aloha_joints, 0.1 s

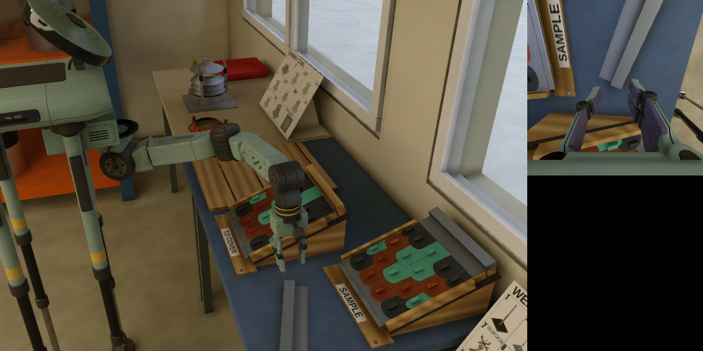R joints 25 104 86 63 83 97 4, 583 -544 88, 6 -5 -100, -100 4 -6, 44. Torso joints 574. Base. Camera 169 -1491 942, 29 81 -50, 94 -34 0
[0.430, 1.812, 1.502, 1.098, 1.440, 1.685, 0.069, 0.37, 0.574, 0.000, 0.000, 0.000]

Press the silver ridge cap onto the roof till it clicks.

[0.524, 1.784, 1.517, 0.983, 1.441, 1.710, 0.353, 0.37, 0.574, 0.000, 0.000, 0.000]
